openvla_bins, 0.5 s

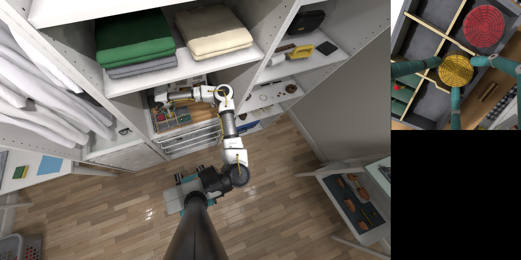R -204 -128 1047, 0 39 92, -33 -87 36, 51, tips 0 -31 199, 27 16 199, -28 16 199. Base. Camera 1028, 0 -39 -92

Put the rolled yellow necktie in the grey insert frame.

128 127 126 128 128 128 86 128 119 129 137 134 129 117 136 129 128 128 128
